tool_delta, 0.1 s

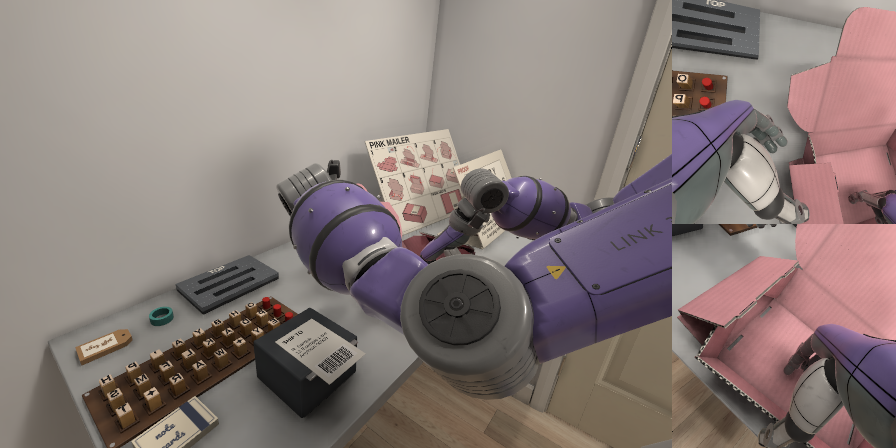R 236 419 633, 24 95 -21, -83 32 45, 46, tips 15 4 124, 15 86 126, 6 43 74, -10 40 66. L 44 333 581, 76 61 23, 64 -62 -46, 70, tips 15 -4 124, 21 -89 125, 4 -90 125, -12 -90 122. Base. Camera 449, 0 39 92, 100 -1 0

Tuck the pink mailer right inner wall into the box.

R499500509503500500499t500505500i501501499m500500500r500500500 L500499500500500500501t500499500i500500500m500500500r500500500 B500500500
